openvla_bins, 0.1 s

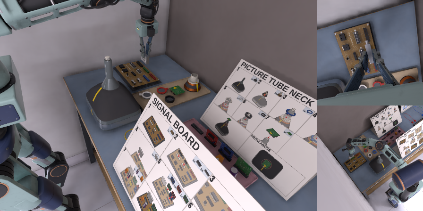R -72 -282 1102, -10 64 76, 86 -33 40, 15. Base. Camera 624, 6 -76 -64

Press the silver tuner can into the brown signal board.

121 125 141 128 128 128 15 128 128 128
